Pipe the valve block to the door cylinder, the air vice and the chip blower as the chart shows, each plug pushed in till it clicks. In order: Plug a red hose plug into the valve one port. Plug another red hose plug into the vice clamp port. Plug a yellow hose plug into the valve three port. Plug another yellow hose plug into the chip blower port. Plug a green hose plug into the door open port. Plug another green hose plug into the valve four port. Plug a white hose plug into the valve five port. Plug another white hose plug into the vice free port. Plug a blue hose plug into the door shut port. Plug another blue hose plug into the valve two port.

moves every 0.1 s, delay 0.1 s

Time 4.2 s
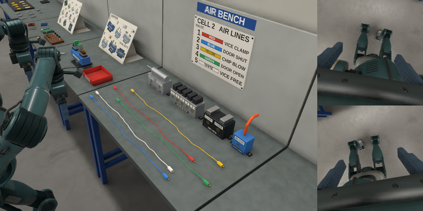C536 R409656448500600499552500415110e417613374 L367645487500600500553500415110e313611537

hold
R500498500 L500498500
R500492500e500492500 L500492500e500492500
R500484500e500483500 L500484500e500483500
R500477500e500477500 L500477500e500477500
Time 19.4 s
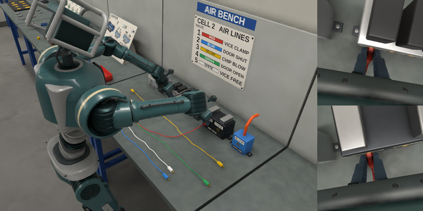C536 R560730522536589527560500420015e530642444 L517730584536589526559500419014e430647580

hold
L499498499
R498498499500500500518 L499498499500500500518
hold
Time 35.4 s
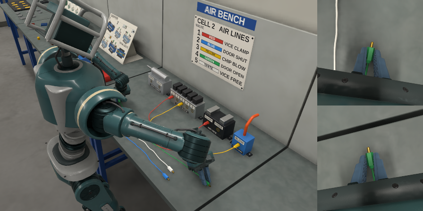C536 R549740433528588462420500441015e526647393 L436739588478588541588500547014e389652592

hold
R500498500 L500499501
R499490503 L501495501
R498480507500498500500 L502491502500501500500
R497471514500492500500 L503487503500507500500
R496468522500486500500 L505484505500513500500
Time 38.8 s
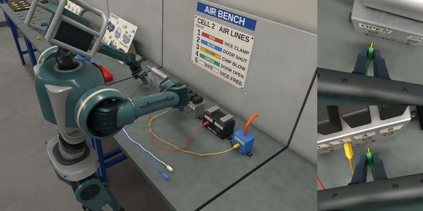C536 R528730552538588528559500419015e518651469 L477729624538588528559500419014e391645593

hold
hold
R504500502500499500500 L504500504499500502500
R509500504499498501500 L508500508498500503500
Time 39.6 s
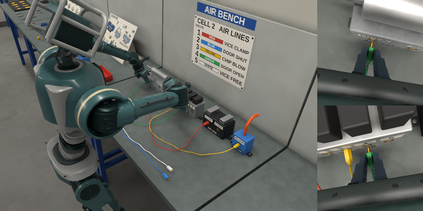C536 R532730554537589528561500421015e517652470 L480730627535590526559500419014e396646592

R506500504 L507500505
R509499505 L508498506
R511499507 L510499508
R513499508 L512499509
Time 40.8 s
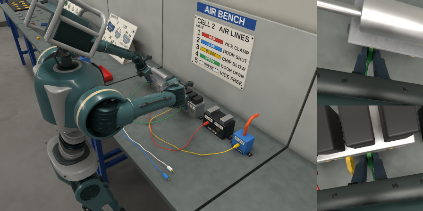C536 R535730556536589527561499421015e515653471 L483730629534590525559500419014e400647592

L499498499
hold
hold
R499499498500500500518 L499498499500500500518
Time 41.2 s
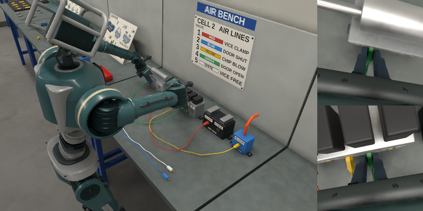C536 R535730556536589528561500421015e516653471 L483730629535590526559500419014e399647592

hold
R499499499
hold
R499496500 L499497500
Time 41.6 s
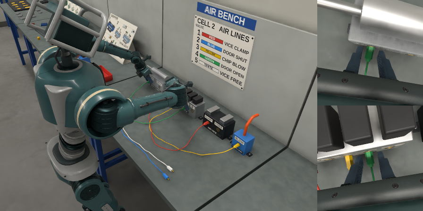C536 R534730556536589528561500421033e516653471 L482729629535590526559500419032e399647592

R497487498 L497490498
R494479492500502500500 L493482496500498500500
R491475484500506500500 L489479495500495500500
R490479472500511500500 L480480495500490500500
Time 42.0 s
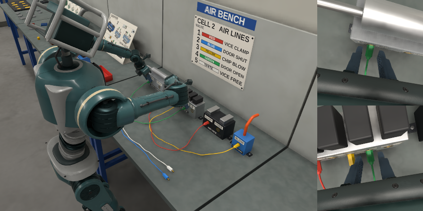C536 R533725554537589527560500420033e518649469 L481725628535590526560500420032e396644592

R489487461500515500500 L470485493500485500500
R489495453500518500500 L463491492500481500500e472488501
R489500452500519500500 L460497492500481500500e473492500
R489503450500520500500 L458501493500481500500e472497499
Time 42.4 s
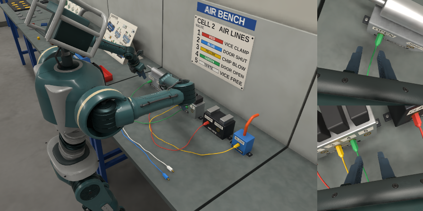C536 R528719537542589519540500408033e525642458 L468718625528589534577500436032e382638593

R489505450500519500500 L457504493500481501500
R489504449499519500500 L457504493500480501500
R489504450499519500500 L458504492500480500500
R489504450500519500500 L458504492501481500500
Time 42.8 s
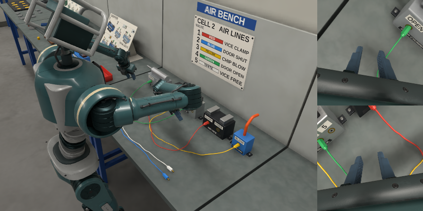C536 R524720516546589506514500401033e529641449 L450720622517589541592501460032e370639591

R488505449500520500500 L457504492500481500500
R488504450499520500500 L458504492500481500500
R488504450499520500500 L457504492500481501500
R488505450500519500500 L458504492500481501500
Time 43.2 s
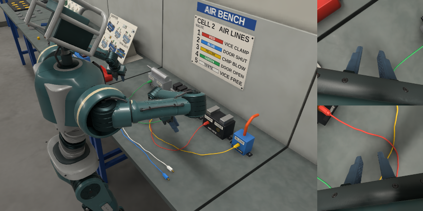C536 R519721495546588493485500401033e531643438 L431721618506589545599500487032e358641588

R488505450500519500500 L460505493500481500500
R489506452499519500500e503504475 L462507493500480500500
R489508455499519501500e501506477 L464508493500481500500
R489509459500519500500e501506477 L468509493500481501500
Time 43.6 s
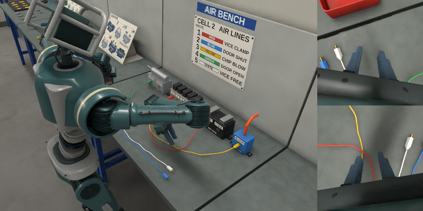C536 R515723476543588483462500407033e532645430 L417723615494589545599500512032e351643585

R490510463500519500500e499510479 L472509494501481501500
R492510468499519500500e499509482 L476509495501480500500
R493511473499519500500 L479509495500480500500
R494509479500517500500 L483507496500483500500
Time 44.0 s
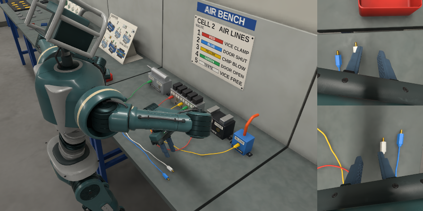C536 R511727460537588471438500422033e532649421 L404727612482588543592500539032e347644583

R495507484500513500500 L487506497500487500500
R497505489500509500500 L490504498500491501500
hold
hold
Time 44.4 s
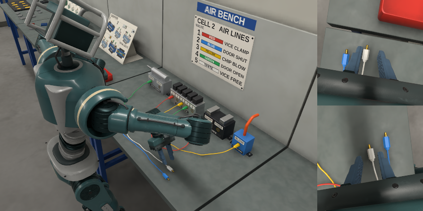C536 R509730453530588464424500435033e532651416 L398729611473588539582500557032e347645583

hold
R503506497500499500500 L501508498500500499500
R506513495500498500500 L501515496500499499500
R506517496500498501500 L500518495
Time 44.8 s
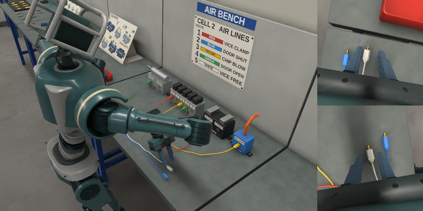C536 R510732452530588464424500436033e531652415 L398732610473588538582500558032e349645584

R504516499500498500500 L500517497500499500500
R501514500 L500515499
R500511500 L500512500
R500506500 L500506500
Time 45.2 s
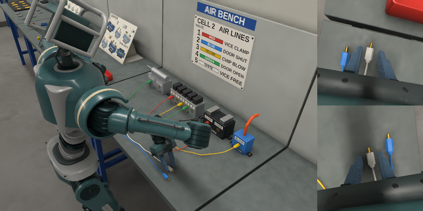C536 R511738452531588465425500434033e531654415 L398738609473588538581500559032e352646585

hold
hold
hold
L501499499
hold
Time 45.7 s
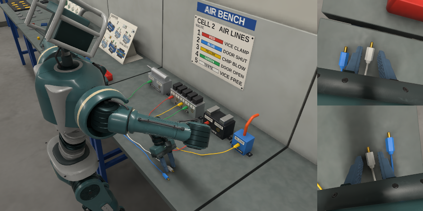C536 R511739452531588465425500434033e531655416 L398739609473588538581500559032e352646585

L501499499
hold
hold
hold
R500500500500500500468 L500500500500500500468
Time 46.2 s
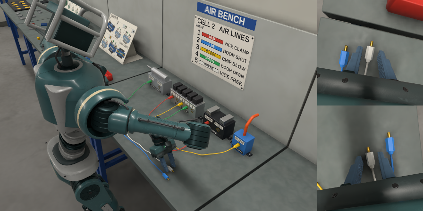C536 R511739452531588465425500434033e531655416 L399739609473588538581500559032e352646585

hold
hold
hold
hold
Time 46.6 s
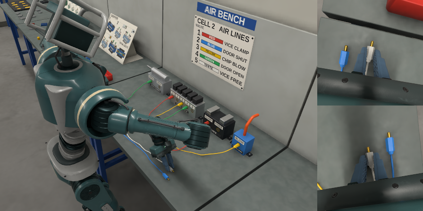C536 R511739452531588465425500434015e531655416 L399739609473588538581500559015e352646585

hold
R500497501 L501495499
R501493501 L503485498
R503488502500497500500 L510474495500503500500
R505484504500491500500 L518467490500510500500
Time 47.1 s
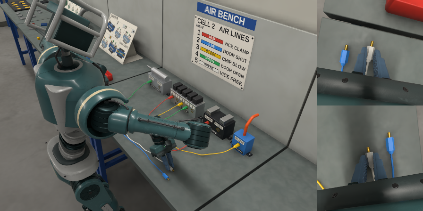C536 R511737452531588465425500434015e531654415 L400735608473588538581500558014e351645584

R507481506500487500500 L529469484500515501500
R509480508499485500500 L539479478500516501500
R513480512499485500500 L547490475500515500500
R518482517500485500500 L550496472500516500500
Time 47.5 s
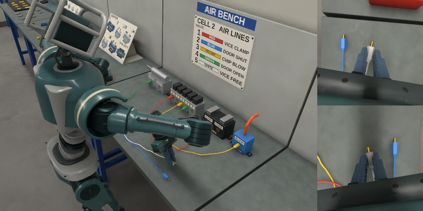C536 R514731454536588470437500422015e531650414 L411724602480588542590500543014e354645586

R521486520500485500500 L551498471500516500500e548499515
R523490521500485500500 L550498472500516500500e552498511
R524494522500485500500 L550498473500516500500
R525496523500486500500e501491504 L550498472499516500500
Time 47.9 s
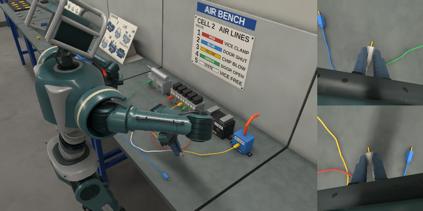C536 R522724462542588479456499410015e532644414 L432723591490588546598500521014e374645592

R524497523500486500500e501490506 L550498472499515500500
R524497523500485500500 L549498472500515499500
R525497523500485500500 L550498471500516499500
R524497523500485500500 L550498471500516500500e547501490
